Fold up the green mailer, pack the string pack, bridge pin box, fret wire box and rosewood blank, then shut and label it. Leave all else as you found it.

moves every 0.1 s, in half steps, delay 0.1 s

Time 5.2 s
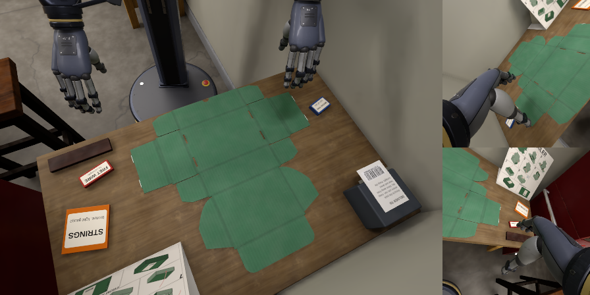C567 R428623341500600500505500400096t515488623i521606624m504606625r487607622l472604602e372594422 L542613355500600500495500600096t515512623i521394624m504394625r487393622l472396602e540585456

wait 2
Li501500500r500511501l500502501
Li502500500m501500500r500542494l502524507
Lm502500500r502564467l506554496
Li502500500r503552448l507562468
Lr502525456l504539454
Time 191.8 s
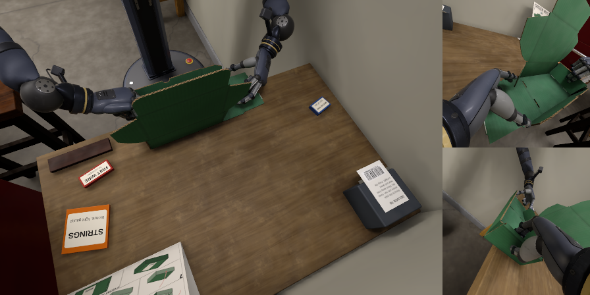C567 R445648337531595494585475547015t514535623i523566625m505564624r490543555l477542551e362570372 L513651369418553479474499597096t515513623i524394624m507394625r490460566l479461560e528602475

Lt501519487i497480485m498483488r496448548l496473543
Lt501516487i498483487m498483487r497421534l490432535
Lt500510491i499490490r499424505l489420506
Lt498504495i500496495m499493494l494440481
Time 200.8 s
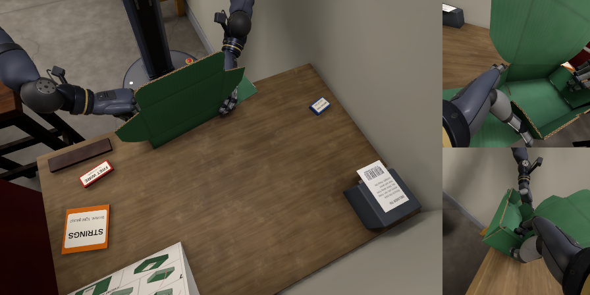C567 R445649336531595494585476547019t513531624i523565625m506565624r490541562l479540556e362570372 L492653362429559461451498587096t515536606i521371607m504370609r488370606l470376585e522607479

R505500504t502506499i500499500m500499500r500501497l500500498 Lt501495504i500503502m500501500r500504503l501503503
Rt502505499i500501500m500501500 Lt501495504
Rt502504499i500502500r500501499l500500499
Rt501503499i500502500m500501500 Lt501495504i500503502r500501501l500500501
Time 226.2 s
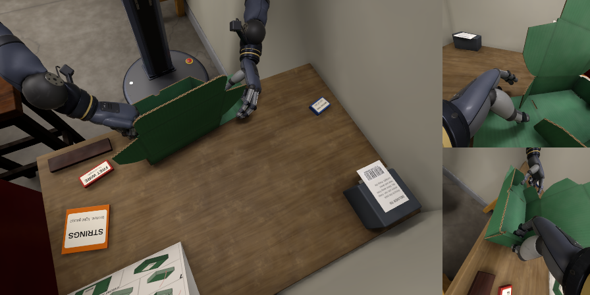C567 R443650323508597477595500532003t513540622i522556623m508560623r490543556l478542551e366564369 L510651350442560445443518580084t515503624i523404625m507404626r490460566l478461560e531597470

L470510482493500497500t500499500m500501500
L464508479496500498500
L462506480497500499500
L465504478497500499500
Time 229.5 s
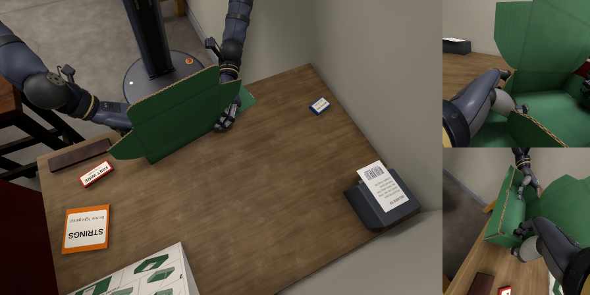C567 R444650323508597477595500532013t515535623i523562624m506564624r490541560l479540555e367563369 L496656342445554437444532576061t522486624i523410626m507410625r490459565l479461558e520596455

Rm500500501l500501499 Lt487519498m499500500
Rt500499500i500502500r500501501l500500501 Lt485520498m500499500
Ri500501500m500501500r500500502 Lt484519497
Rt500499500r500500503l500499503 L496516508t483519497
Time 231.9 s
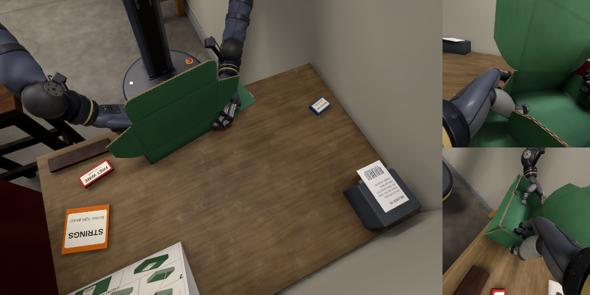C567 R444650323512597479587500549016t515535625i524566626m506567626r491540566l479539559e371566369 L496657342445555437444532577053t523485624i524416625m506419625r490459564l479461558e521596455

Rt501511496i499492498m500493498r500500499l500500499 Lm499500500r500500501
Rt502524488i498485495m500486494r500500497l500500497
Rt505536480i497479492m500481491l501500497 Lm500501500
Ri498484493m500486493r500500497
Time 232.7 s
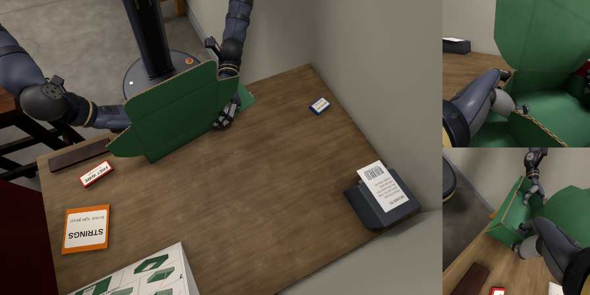C567 R443650322512597479586500551003t515542623i522559624m507560623r490541561l479540555e372566369 L496657342445555437444532577053t523485624i524416625m506419625r490459565l479461558e521596455

hold
Rr500501497l500501498
R506500501t504529484i499486495m498488495l500501498
R506506501t504527485i499487495m498489495r500501498
R506510501t503526487i499488496m499490496l500501499
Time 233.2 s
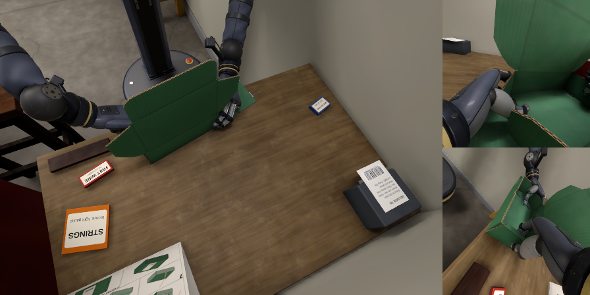C567 R443650322512597479586500551003t515542623i522559624m507560623r490542557l479540552e372567369 L496657342445555437444532577053t523485624i524416625m506419625r490459565l479461558e521596455

R506516501l500501499
Rt503525487i499489496r499501499
R504516499
Rt503525488m499491496
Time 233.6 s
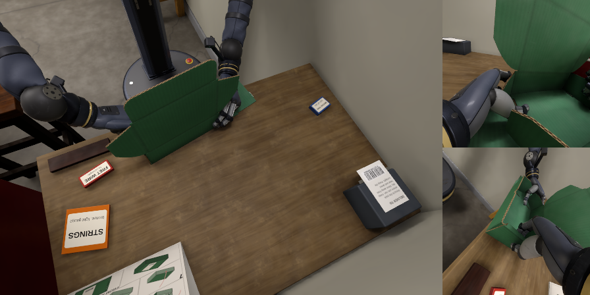C567 R443651322513597479586499551003t515541623i523559624m506560623r490543556l478542551e372567369 L496657342445555437444532577053t523485624i523416625m506419625r490459565l479461558e520596455

hold
R503518501
Ri498490496
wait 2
R504518499t503520491i499492497m500493497
R504522499t502515494i500495499m500496499
R504526499t502511496i500497499m500498499
R504528499t501509497i500498500m500499500
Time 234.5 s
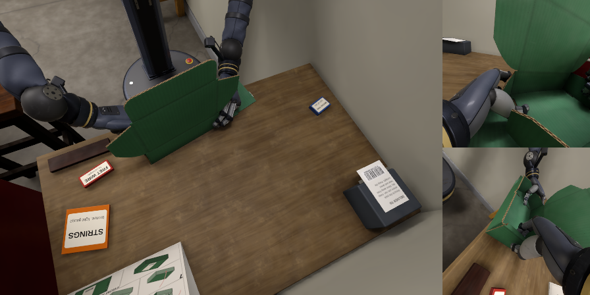C567 R443651322513597479586499551004t515540623i523559624m506560623r489543555l478542551e373568369 L496657342445555437444532576053t523485624i523416625m506419625r490459565l479461558e520596455

R503528501t501508498i500499500
R502528499t501507498m500500501
R500530500t501507498i499500500m500501501
R500530500t501507498
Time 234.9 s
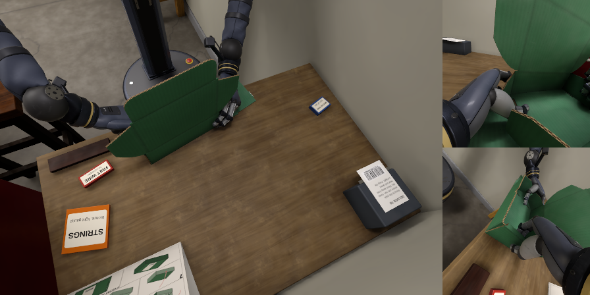C567 R444651322514596478586499551007t515538624i523559624m506560624r489543554l478542550e373568369 L496657343445555437444532576053t522485624i523416625m506419625r490459565l479461558e520596455

Rt501506498i500501500
R500530500
R499532498r500500502
hold
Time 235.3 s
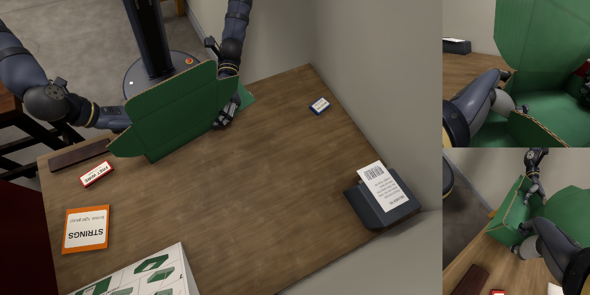C567 R444652322514596477586499551009t515537624i523560624m506561624r489543554l478542550e373568369 L496657343445555437444532576053t522485624i523416625m506419625r490459565l479461558e520596455

R497532499r500500503l501500501
hold
Rt500507498m500501500
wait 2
R496530501t501510497i500498500m500498500r500499504l501499501
R497528502t502521492i499493498m500493497r500499505l501499502
R495528503t504533484i498486495m500487494r500499504
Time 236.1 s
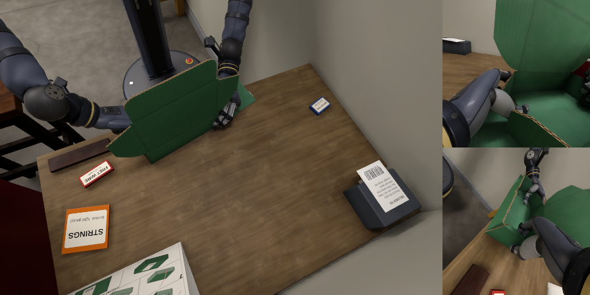C567 R444652322515596477586499551009t515537624i523560624m506562624r490543554l478541551e373568369 L496657343445555437444532576053t522485624i523416625m506419625r490459565l479461558e520596455

R495526503t505535481i498485494m499487493r500500503l500501500 L499510498502502499500
R496526505t505536481i498485494m499486494r500500502 L502498499508506504500t493506500i501500500m500497500l500500501
Rm499488494 L504488499515510507500t493506500r500500501
L508482502519508506500t495513500i500492500m500489500
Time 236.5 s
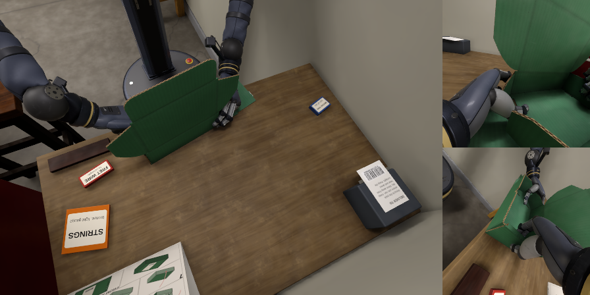C567 R444651322514596477586499551004t515539624i524557624m505558623r490543554l478542552e372568369 L496656343443555439445529578054t520486624i523416625m506419625r490459565l478461558e522595455

Rr500500502 L508482502519506504500i500492500m500490500
Rt505536480l500500499 L499484498517504503500i500493500
L505492497513500501500
L514502503512498496500
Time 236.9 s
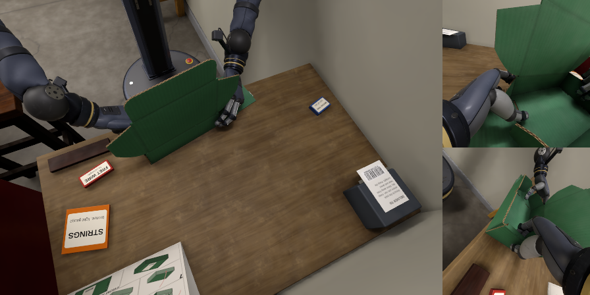C567 R444651322514596477586500551003t515539624i524557624m506558623r490543554l478542551e372568369 L497652344438560450448517584076t515498624i524407626m506408625r490459566l478461559e527594458

L519502504512496496500e455548533
L519502504513494498500t500499500e460534523
L523498506515490497500i500501500m500501500
L527494511518488495500t500498500i500502500m500502500
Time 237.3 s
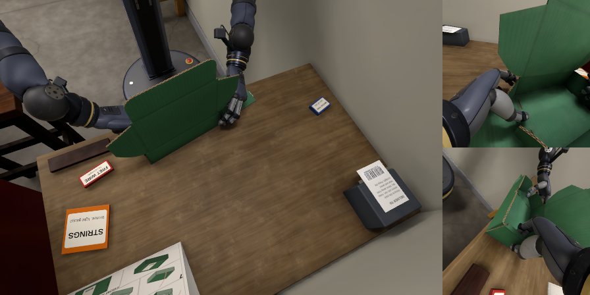C567 R444651322514596477586500551003t515539624i524557624m506558623r490543554l477542551e372568369 L500652345440566454446510584077t515499624i524407626m506407625r490459566l478461559e519603464

L529494514521486495500t500494501m500503500
L529492514521488495500t500499500i500502500m500501500
L528490512521488495500
L525490512517488496500
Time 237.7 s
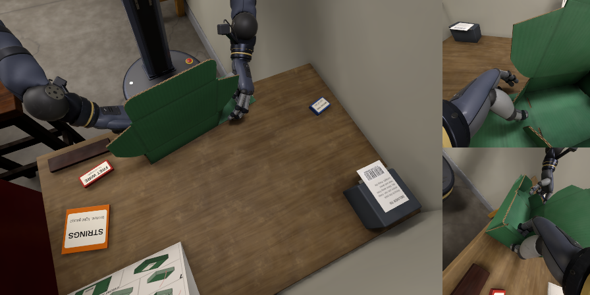C567 R444651322514596477586500551003t515539624i524557624m506558623r490543554l477542551e372568369 L506650349447574459439500579071t515495625i524409626m506410625r490459566l478461559e515606468

L515496507511494498500
hold
hold
hold
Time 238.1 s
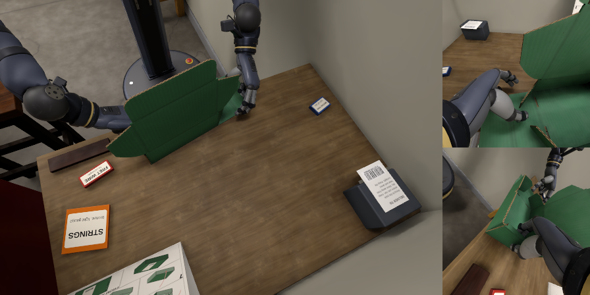C567 R444651322514596477586500551003t515539624i524557624m506558623r490543554l477542551e372568369 L510649352450578462434495575073t515497624i524409626m506409625r490459566l478461559e515606468

hold
hold
L500504493
L502506492
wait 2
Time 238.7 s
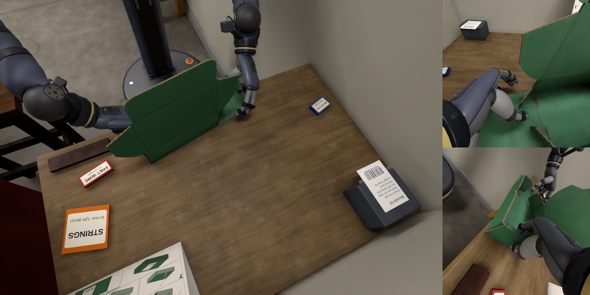C567 R444651322514596477586500551003t515539624i524557624m506558623r490543554l477542551e372568369 L510649351450578463435495575073t515497624i524409626m506409625r490459566l478461559e515606468

L494486516512518479500t500498500i500501500m500502500
L487470534523538460500t500489500i500509500m500510500
L479464536526542453500t500487500i500511500m500512500
L473468535523538455500t500488500i500511500m500512500
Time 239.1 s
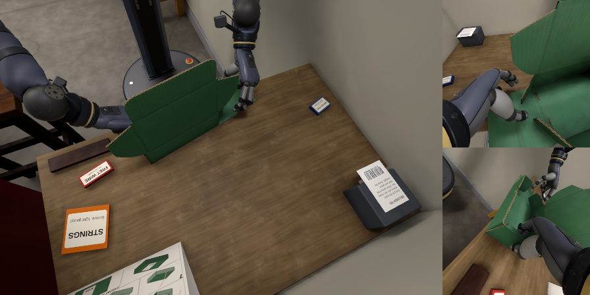C567 R444651322514596477586500551003t515539624i524557624m506558623r490543554l477542551e372568369 L509646355458588475445497583068t515495624i524412626m506412625r490459566l478461559e519604468

L467472530514530457500t500490500i500512500m500512500
L462476526506524459500t500491500i500512500m500512500
L449478521496518459500t500491500i500512500m500511500
L432480518486514459500t500491500i500506500m500505500
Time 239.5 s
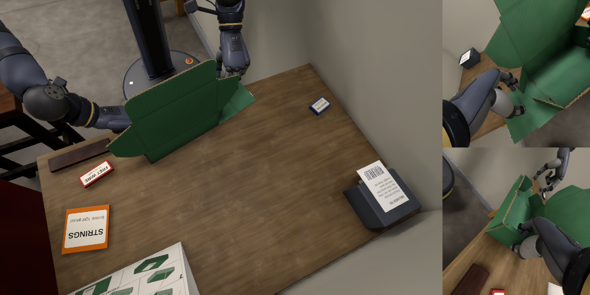C567 R444651322514596477586500551003t515539624i524557624m506558623r490543554l477542551e372568369 L503640364486599492465503594037t515480624i524427626m506428625r490459566l478461559e523602468

L408484515479512456500t500499499m500502499e462522505
L393486511475510454500t501487496i499509497m500508497r500500499l501500499e447524498
L385486506476508458500t500499500i500502500m500501500r500500501l501500500e432524489
L384490505479508466500t501488497i499506498m500505498r500500499l501500499e428520484
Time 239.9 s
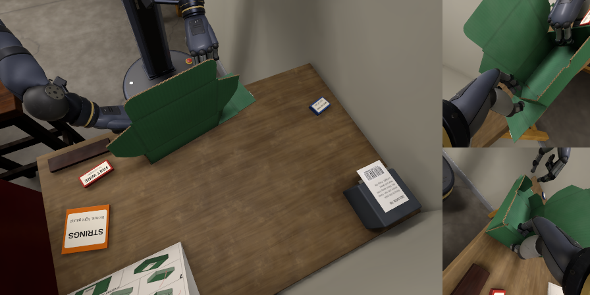C567 R444651322514596477586500551003t515539624i524557624m506558623r490543554l477542551e372568369 L485635367518596477478526594022t515473623i524435625m506435624r490459565l478461559e515606469

L391500497485510479500t500504502i500497501m500497501r500500501l500500501e436514481
L400512489487514492500t500497500i500502500m500502500r500500499l499500500e445508484
L402530478480518506500t501490498i499505499m500505499r500500497l500500498e455506495
L401546469473522517500t500503501i500498501m500498501r500500501l500500501e461506500
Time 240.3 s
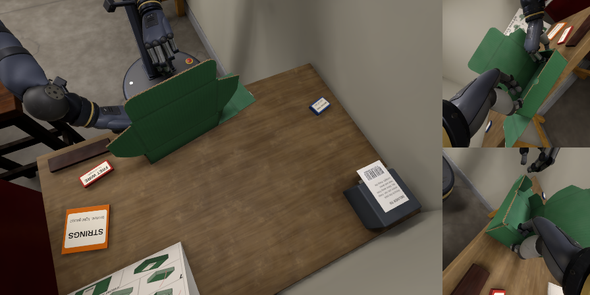C567 R444651322514596477586500551003t515539624i524557624m506558623r490543554l477542551e372568369 L462634367531588463491542591016t515468623i523438625m506437624r490459565l479461559e501610465

L406556463467524523500l501500501e470502492
L416558459467524526500r500500502e483488468
L440550459474520523500e488480455
L464534462483514517500e484482463
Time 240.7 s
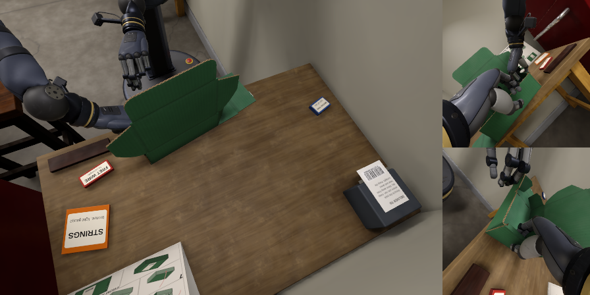C567 R444651322514596477586500551003t515539624i524557624m506558623r490543554l477542551e372568369 L440644359511579440498561579019t515470624i523436626m506435625r490459566l479461559e494609462

L486518469491508508500
L502506472
L516502474
L522500480
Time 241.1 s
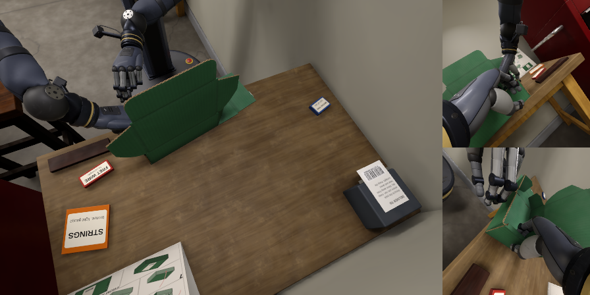C567 R444651322514596477586500551003t515539624i524557624m506558623r490543554l477542551e372568369 L435648352501574433499567574020t515471624i523436626m506435625r490459566l479461559e491606456

L515500487
hold
L502502496
hold
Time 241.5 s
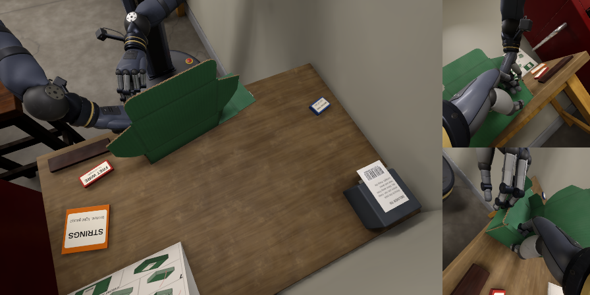C567 R444651322514596477586500551003t515539624i524557624m506558623r490543554l477542551e372568369 L438647350501574433499567574020t515471624i523436626m506435625r490459566l479461559e492605455

hold
hold
hold
L503504498
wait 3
Rt504530485i497490496m500491496r500500501l501500500 L503504491
R496528505t504526488i498492497m500493497 L507504485
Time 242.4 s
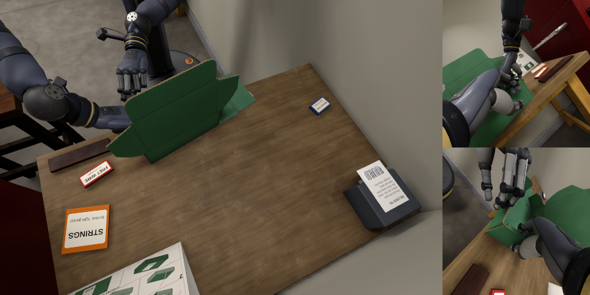C567 R444651322514596477586500551003t515539624i524557624m506558623r490543554l477542551e372568369 L438648350501574433499567574020t515471624i523436626m506435625r490459566l479461559e492606455

R496530505t503524489i498493497m500494497 L508504487
Rt503522491i499494498m500495498 L508504487m500500501
Rt503520492i499495498m500496498 L508506487
Rt503519492 L506506488m500499501
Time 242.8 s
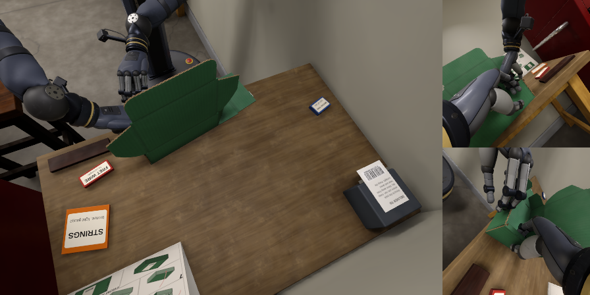C567 R444652322514596477586500551004t515539624i523557624m506558623r490543554l478542551e373568369 L439647349501574433499567574020t515471624i523436626m506436625r490459566l479461559e492605454

Rt502518493
Ri500496499m499497499
Rt502517493
Lm500498501
Rt502517494
Lm500497501
Lm499497500
hold
Rt502515494i499497499m500498499
R495532503t502513496i499499500m500499500 Lm500497501
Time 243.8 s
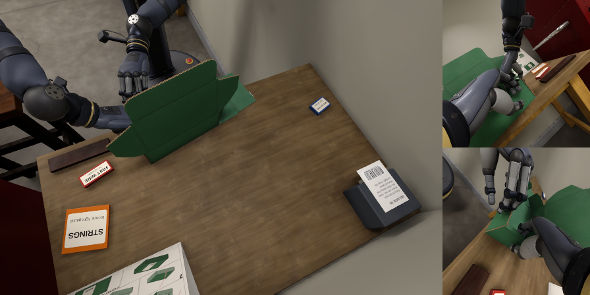C567 R444652323514596478586499551005t515538624i523557624m506559623r490543554l478542551e373568369 L439648348501574433499567574020t515471624i523436626m506436625r490459566l479461559e492605454

R495534503t502511496 Lm500496501
R495536503t501510497i500499500m500500501
Rt501509497i500500499m500501500 Lm500497502
hold
Rt501508498
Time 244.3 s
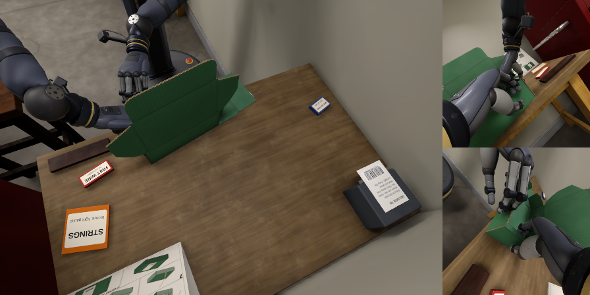C567 R444652323514596477586499551006t515537624i523558624m506560624r490543554l478542551e373568369 L439648348501574433499567574020t515471624i523436626m506435625r490459566l479461559e492605454

R493536505r500500502
Ri500500501
R493538505
Rl501500501
R493536505r500499503
Rt501508498 Lm499497500
hold
R493538505
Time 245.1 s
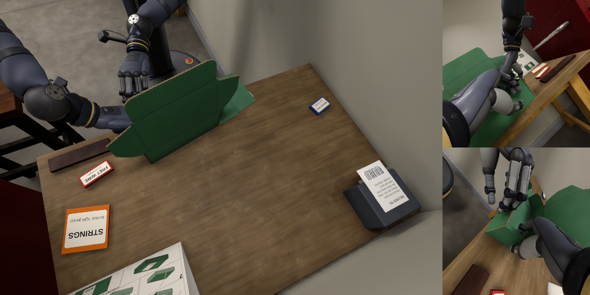C567 R444652323514596477586499551008t515537625i523559625m506560624r490543554l478542551e373569369 L439648348501574433499567574020t515471624i523436626m506436626r490459566l479461559e492605454

Lm500496501
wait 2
R493540505t501511496i500498499m500499500
R493542505t502514494i500496498m500497499
R493544505r500500502
R493546505t502514495
hold
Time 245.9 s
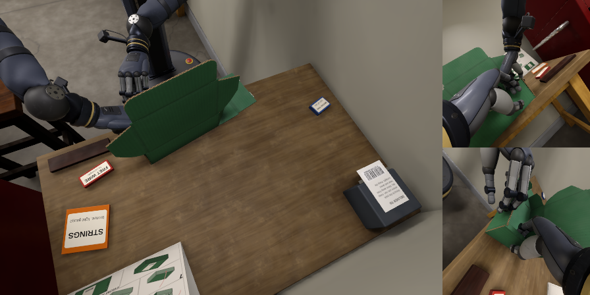C567 R444652322515596477586499551006t515537624i523558624m506559623r490543554l478542551e373569369 L440648348501574433499567574021t515471624i523436626m506435625r490459566l479461559e492605454

R492548506 Lm500497501
hold
R491550504
hold
Lm500498501
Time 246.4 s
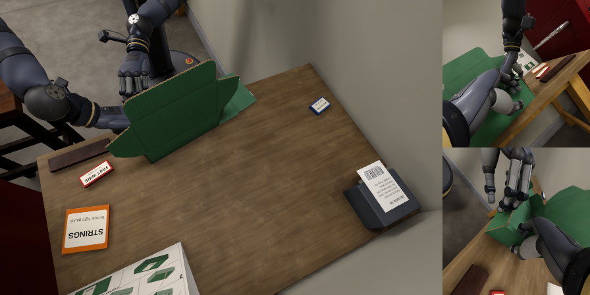C567 R444652322515596476586499551006t515537624i523557624m506559623r490543553l478542551e373569369 L440648348501574433499567574021t515471624i523436626m506434625r490459566l479461559e492605454

hold
Lm500499501
hold
Lm500499501
hold
Lm500499500
hold
Lm500499500
L503506491m500499500
hold
Lm499500500
R492544506t503524491i499493498m500494498r500500504
R490536507t505535482i498487495m500489495
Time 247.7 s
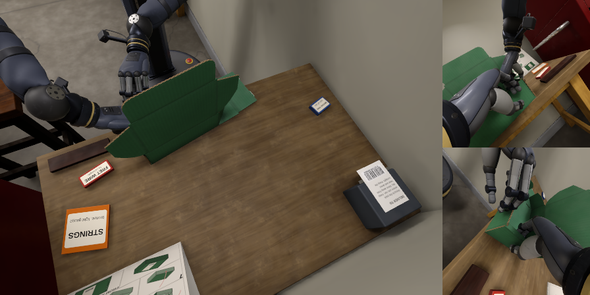C567 R444652322515596476586499551006t515537624i523557624m506559623r490543553l478542551e373569369 L440647348501574433499567574021t515471624i523436626m507435625r490459566l479461559e492605454

R491528508t505537480i497487494m499488494
R491522508t505537480i497486494m499487494r499500502
R491516508 Lm500497501
R493512507m500487493l500500499 Lm500496501
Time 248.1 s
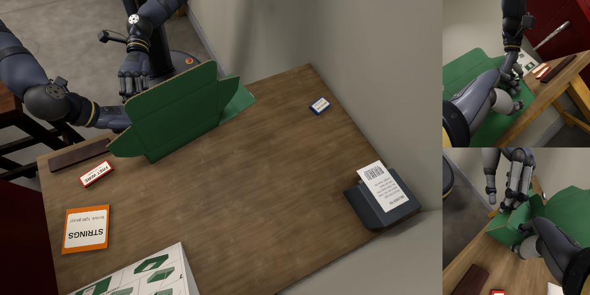C567 R444652323514596477586500551004t515539624i523557624m505558623r490543554l478542552e372568369 L440647348501574433499567574019t515471624i523436626m506438624r490459566l479461559e492605454

R493512507
Lm500494502
hold
Lm500493503
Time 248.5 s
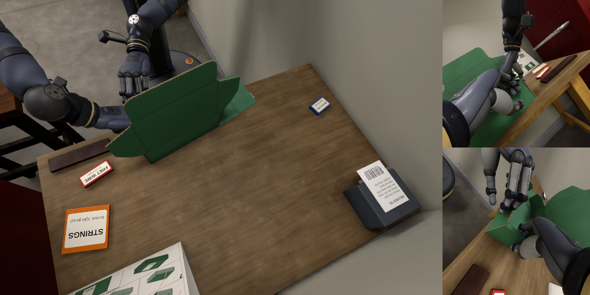C567 R444651323513597478586500551003t514539624i523557624m506558624r489543554l478542551e372568369 L440647348501574432499568574019t515471624i523436626m506438624r490459566l479461559e493605454

R494512509
Lm501493503
Lm501492503
hold
Lm500492503
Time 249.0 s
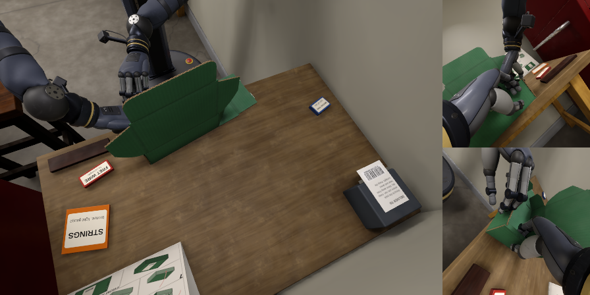C567 R443651323513597478586500551003t514539624i523557624m506558624r489543554l478542551e372568369 L440647348502574432499568574020t515471624i523436626m507437625r490459566l479461559e493605454

hold
Lm500492503
R494514509
R494520509 Lm500491502
R494524509
R494528509
R494530509
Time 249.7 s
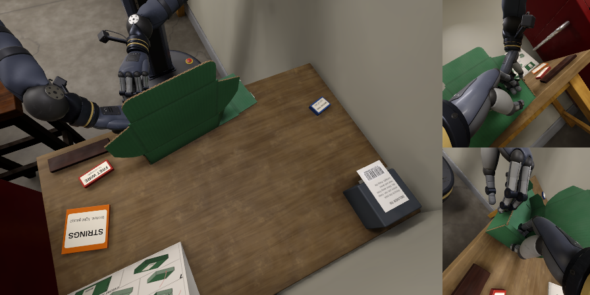C567 R444652322514596478586500551003t514539624i523557624m506558623r489543554l478542551e372569369 L440648348502574432499568574021t515471624i523436626m507435625r490459566l479461559e492605454

R492532510
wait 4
Lm499493502
hold
R492534510 Lm499494502
hold
Lm500494502
R492534510505498504500
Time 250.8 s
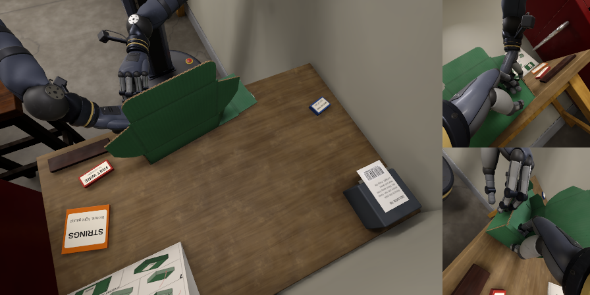C567 R444652322514596477586500551003t515539624i523557624m506558623r489543554l478542551e372569370 L440648348501574433499567574021t515471624i523436626m506435626r490459566l479461559e492605454

hold
Rt504531485i498489495m499491495
R492538510t503525489i499492497m500493497
Rt503521492i499494498m500495498
R492540510t502518493i500495498m500497498
R491542508t502516494i499496499m500498499
R491542508t502515495i500497499
